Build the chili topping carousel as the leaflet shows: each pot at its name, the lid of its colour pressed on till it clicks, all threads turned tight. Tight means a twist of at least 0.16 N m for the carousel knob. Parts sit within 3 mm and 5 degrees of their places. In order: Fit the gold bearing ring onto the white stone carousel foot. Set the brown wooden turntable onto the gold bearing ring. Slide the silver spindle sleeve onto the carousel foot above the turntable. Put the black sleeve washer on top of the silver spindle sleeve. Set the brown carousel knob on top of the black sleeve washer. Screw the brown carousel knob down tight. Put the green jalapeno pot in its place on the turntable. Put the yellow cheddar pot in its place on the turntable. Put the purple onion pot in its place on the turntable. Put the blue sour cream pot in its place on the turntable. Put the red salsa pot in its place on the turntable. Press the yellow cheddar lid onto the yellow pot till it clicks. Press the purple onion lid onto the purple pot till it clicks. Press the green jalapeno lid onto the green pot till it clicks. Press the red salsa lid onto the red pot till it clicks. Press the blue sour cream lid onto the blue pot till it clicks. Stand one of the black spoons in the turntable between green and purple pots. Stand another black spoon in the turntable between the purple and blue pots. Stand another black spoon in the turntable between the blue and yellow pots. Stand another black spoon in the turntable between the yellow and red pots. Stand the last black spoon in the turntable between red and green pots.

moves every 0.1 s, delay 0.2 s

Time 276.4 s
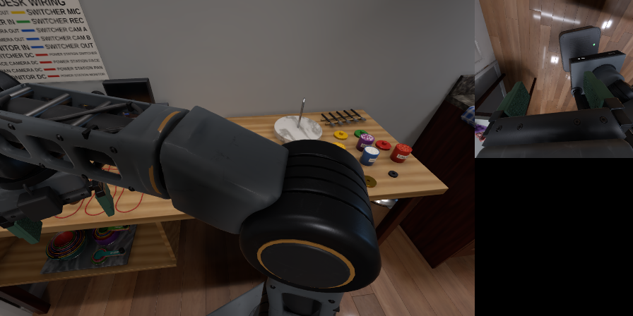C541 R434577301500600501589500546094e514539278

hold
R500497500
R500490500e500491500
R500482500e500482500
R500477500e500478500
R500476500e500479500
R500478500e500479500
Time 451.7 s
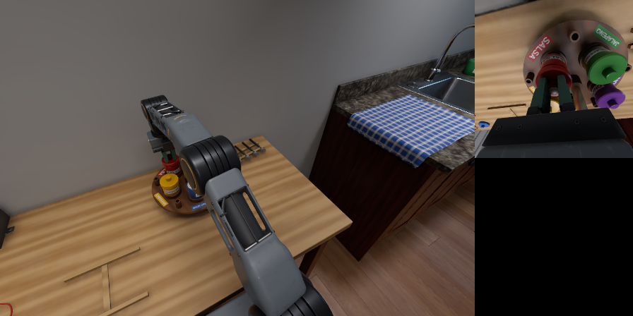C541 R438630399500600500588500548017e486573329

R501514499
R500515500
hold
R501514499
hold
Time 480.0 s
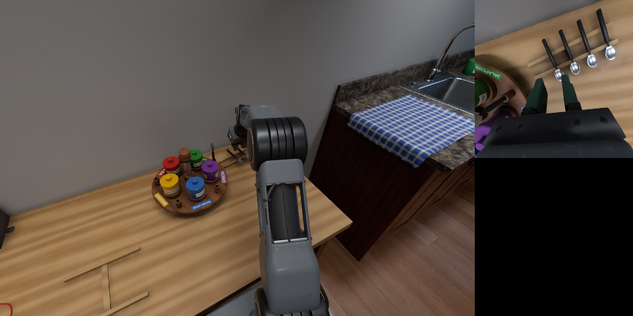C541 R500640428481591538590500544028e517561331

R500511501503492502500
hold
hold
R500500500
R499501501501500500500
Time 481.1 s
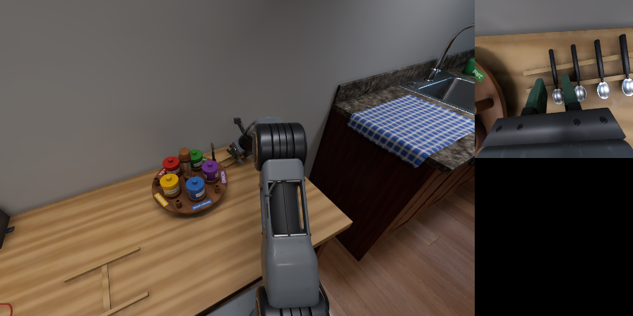C541 R497652434463579548579500561028e520569337

R498510503
hold
R500500500
R500500499500500500472
hold
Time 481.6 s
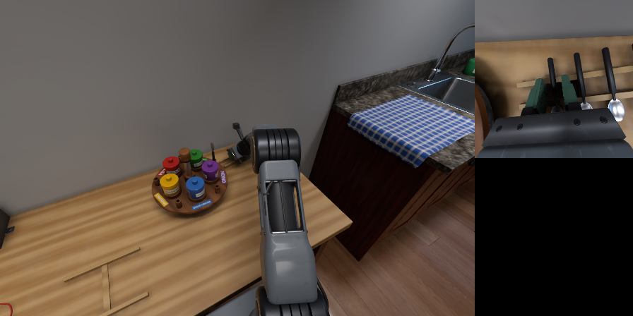C541 R494658438459574553578500562028e519575342

R500500500
hold
hold
hold
hold
hold
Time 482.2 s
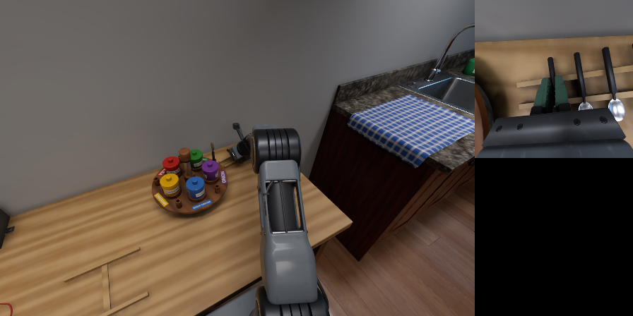C541 R494658438459574553578500562009e519574341

R500489500
R501478499499502499500
R505475491495509497500
R509479483490516494500
R510482479487520493500
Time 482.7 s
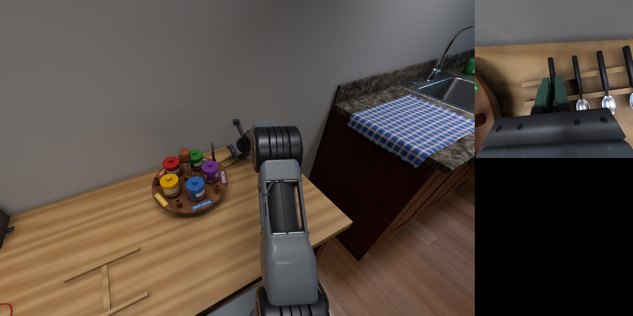C541 R495652437461576553580500560008e519572340

R510486477485522493500
R511488476483523494500
R511488472481526495500
R510486469479528496500
R507485468478530498500
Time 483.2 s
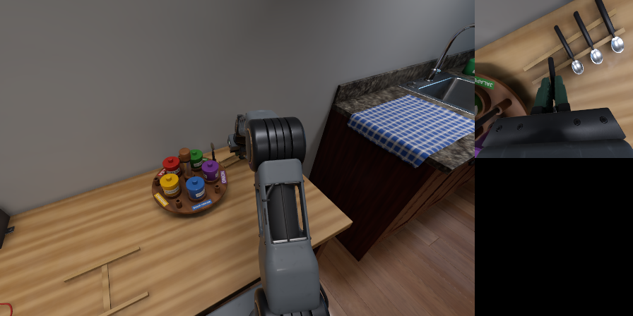C541 R501644425489591540597501524008e516562331

R504485468477530500500
R501485468478530503500
R498485468479530506500
R494485468479530509500
R492486470480530511500
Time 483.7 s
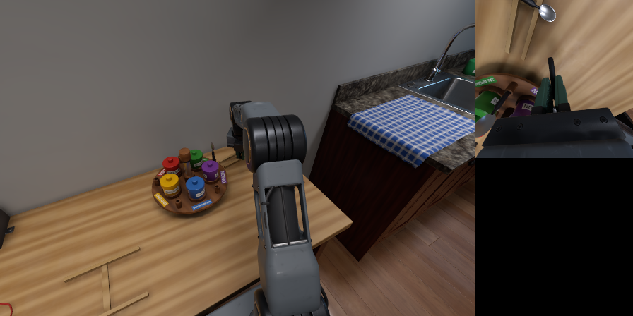C541 R503636408501600504595500469008e515559327

R490487471482530513500
R487487471483530515500
R484488472485530516500
R482489474487530518500
R480492476489530519500
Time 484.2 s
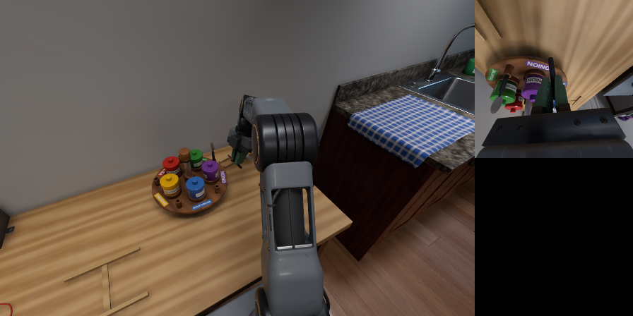C541 R498629392473594478564501423008e518556324

R479494478491530520500
R478497480494529520500
R479499483497527518500
R484501488498520513500
R489502492499513509500
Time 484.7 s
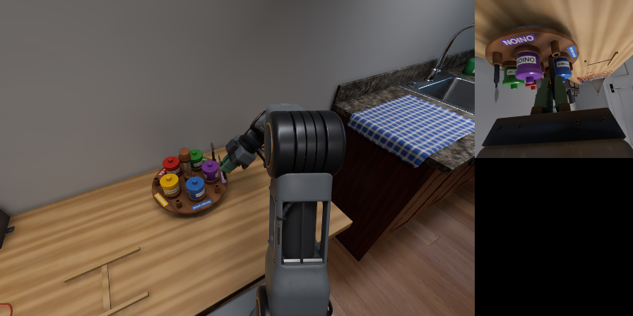C541 R487626380433574490515500401008e522548313

R495502496500507505500
hold
hold
R500501501
R499505500
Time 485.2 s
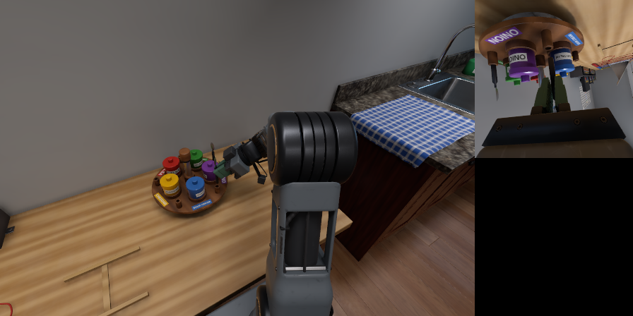C541 R483626377424565502497500400008e522545307

R498510500501500500500
R498512500
R499510500
R500509500
R500508500
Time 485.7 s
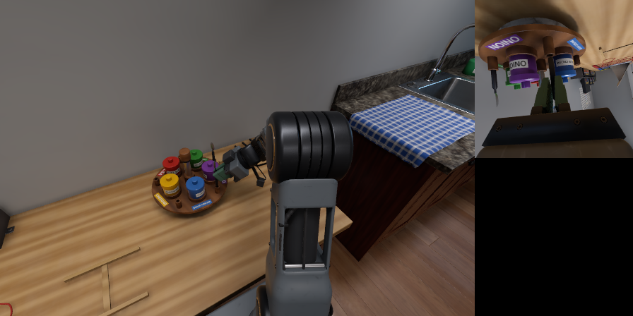C541 R482630377424565503497501400008e522546309

R500505500
hold
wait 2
R500505500
R500511500
R500514500
